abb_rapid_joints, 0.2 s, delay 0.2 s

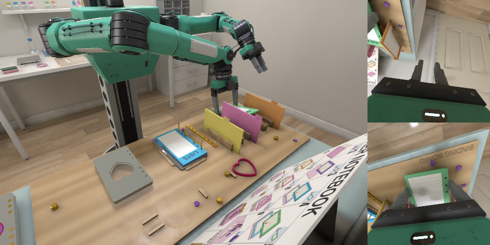R joints 99 -17 -108 77 -92 72 -80, 519 242 47, 26 1 -97, 8 100 3, 96. L joints 94 96 -93 131 60 -56 45, 515 463 164, 71 2 -70, -2 100 1, 28. Torso joints 547. Base. Camera 996 -348 449, -67 50 -55, 60 80 0
T_ROB_R: MoveAbsJ [99.3,-16.8,-108.5,77.0,-91.7,71.7,-80.1], vmax, fine, tool0;
T_ROB_R: g_MoveTo 96.0;
T_ROB_L: MoveAbsJ [93.9,96.0,-92.5,130.6,59.9,-56.0,44.7], vmax, fine, tool0;
T_ROB_L: g_MoveTo 28.0;
Set_torso [546.8];
Set_base [0.0,0.0,0.0];

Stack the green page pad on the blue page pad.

T_ROB_R: MoveAbsJ [102.3,-15.0,-101.1,74.7,-82.5,78.5,-89.6], vmax, fine, tool0;
T_ROB_R: g_MoveTo 86.3;
Set_base [-0.1,-0.1,0.0];
